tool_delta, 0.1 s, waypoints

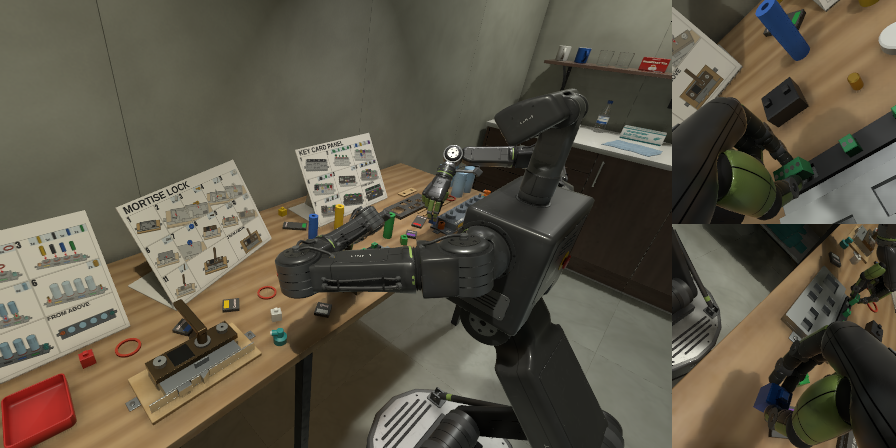R 396 599 1142, 0 100 -1, -58 -1 -81, 17, tips 14 30 124, 23 61 125, 7 62 125, -10 43 56, -22 42 51. L 51 656 921, -2 100 2, 71 2 -70, 2, tips 15 -35 123, 16 -58 125, 7 -45 63, -10 -43 56, -22 -42 51. Base. Camera 703, 3 50 87, 100 -7 0

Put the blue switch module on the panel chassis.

R500501500500500499486t503519493i499490496m499491495r500499500l500500500 L500500510500500500499t502481492i503518492m500500500r500501500l501501500 B500501500
